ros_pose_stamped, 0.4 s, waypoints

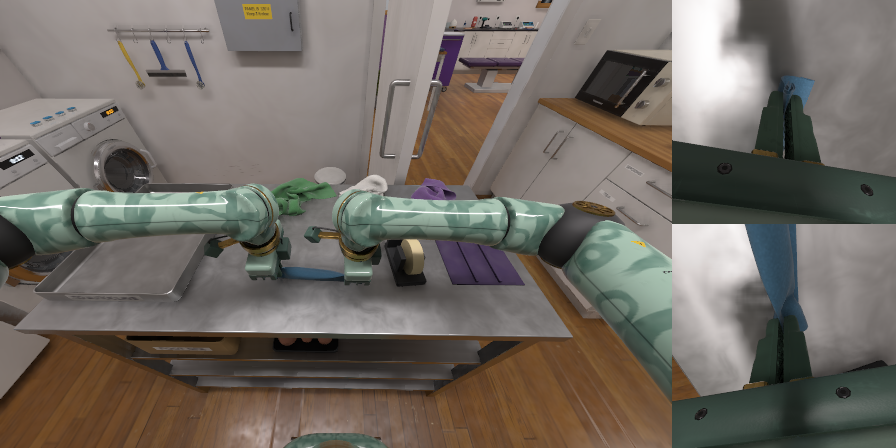R 441 -38 37, 15 1 -99, 99 0 15, 3. L 451 135 40, 14 0 -99, 99 1 14, 4. Base. Head 0 45. Camera 163 0 477, 71 0 -71, 0 -100 0
right_pose: {position: {x: 0.4415, y: -0.0384, z: 0.0374}, orientation: {x: 0.706, y: 0.704, z: 0.055, w: 0.049}}
right_gripper: {position: 0.0026}
left_pose: {position: {x: 0.4507, y: 0.1348, z: 0.0396}, orientation: {x: 0.702, y: 0.709, z: 0.049, w: 0.053}}
left_gripper: {position: 0.0042}
base: {forward: 0.0000, left: 0.0000, turn_left: 0.000}
head: {pan: 0.000, tilt: 0.786}

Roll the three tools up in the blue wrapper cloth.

right_pose: {position: {x: 0.4087, y: -0.0393, z: 0.0236}, orientation: {x: 0.708, y: 0.706, z: 0.027, w: 0.027}}
right_gripper: {position: 0.0004}
left_pose: {position: {x: 0.4233, y: 0.1349, z: 0.0249}, orientation: {x: 0.703, y: 0.710, z: 0.023, w: 0.027}}
left_gripper: {position: 0.0030}
head: {pan: -0.001, tilt: 0.786}
